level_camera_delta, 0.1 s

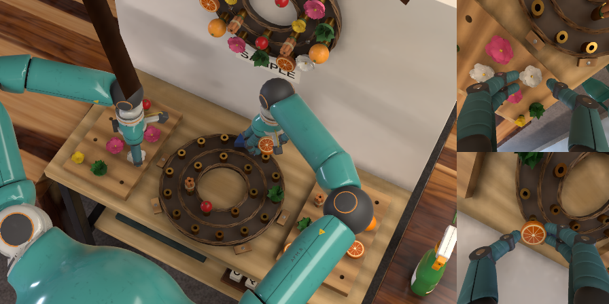R 118 1522 934, -2 99 10, -98 0 -20, 37, tips 0 -27 145, 12 26 146, -12 27 146. L -191 1537 923, 0 100 0, 20 0 -98, 44, tips 0 31 145, 12 -30 146, -12 -30 146. Base. Camera 2428, 1 86 51, 100 -2 0

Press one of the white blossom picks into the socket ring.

R501518499500500500485t500507498i500495499m500494499 L500517500500500500496t500496500i500504500m500503500 B500500500
